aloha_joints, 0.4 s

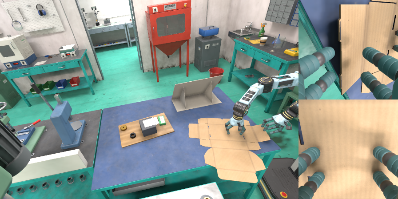R joints 84 8 -92 51 -94 84 -127, 583 -63 17, 0 0 -100, 99 -17 0, 64, tips 19 -42 131, 19 38 131, -19 42 131, -19 -41 131. L joints 137 -8 -129 123 -103 43 123, 382 -30 52, 50 -8 -86, 85 -14 50, 33, tips 19 25 131, 19 -25 131, -19 -25 131, -19 25 131. Torso joints 672. Base. Camera 1070 717 936, 9 -81 -58, -99 -2 -13
[2.391, -0.144, -2.255, 2.150, -1.789, 0.744, 2.155, 0.30, 0.019, 0.025, 0.131, 0.019, -0.025, 0.131, -0.019, -0.025, 0.131, -0.019, 0.025, 0.131, 1.460, 0.148, -1.598, 0.895, -1.632, 1.466, -2.222, 0.58, 0.019, -0.042, 0.131, 0.019, 0.038, 0.131, -0.019, 0.042, 0.131, -0.019, -0.041, 0.131, 0.672, 0.000, 0.000, 0.000]

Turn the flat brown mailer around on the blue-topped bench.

[2.251, -0.126, -2.280, 2.096, -1.895, 0.799, 2.160, 0.30, 0.019, 0.024, 0.131, 0.019, -0.024, 0.131, -0.019, -0.025, 0.132, -0.019, 0.024, 0.131, 1.445, 0.138, -1.604, 0.874, -1.636, 1.453, -2.231, 0.59, 0.019, -0.041, 0.131, 0.019, 0.041, 0.131, -0.019, 0.041, 0.131, -0.019, -0.041, 0.131, 0.672, 0.000, 0.000, 0.000]
